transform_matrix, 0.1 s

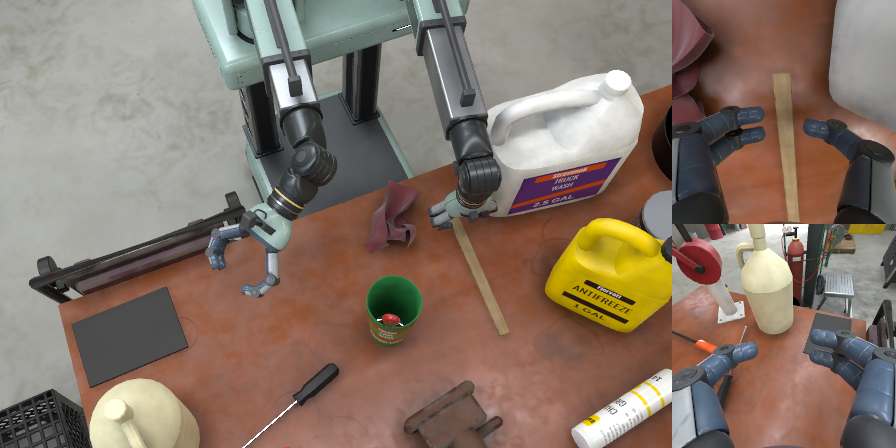R 644 -437 241, 38 -79 -47, -91 -42 -3, 52, tips 0 -35 132, 12 33 133, -12 34 133. L 610 50 44, -13 7 -99, 21 98 4, 37, tips 0 28 130, 12 -26 130, -12 -26 130. Camera 1124 -433 1362, -41 16 -90, 38 93 0
right matrix: 0.173 -0.907 0.384 0.644 -0.439 -0.420 -0.794 -0.437 0.882 -0.031 -0.471 0.241; gripper: 0.052; thumb: 0.000 -0.035 0.132; index: 0.012 0.033 0.133; middle: -0.012 0.034 0.133
left matrix: -0.969 0.209 -0.131 0.610 0.201 0.977 0.071 0.050 0.143 0.043 -0.989 0.044; gripper: 0.037; thumb: 0.000 0.028 0.130; index: 0.012 -0.026 0.130; middle: -0.012 -0.026 0.130

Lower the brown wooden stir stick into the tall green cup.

right matrix: 0.174 -0.906 0.385 0.643 -0.439 -0.422 -0.793 -0.436 0.881 -0.032 -0.471 0.241; index: 0.012 0.034 0.133; middle: -0.012 0.034 0.134
left matrix: -0.962 0.230 -0.145 0.608 0.222 0.972 0.074 0.051 0.158 0.039 -0.987 0.042; middle: -0.012 -0.026 0.131
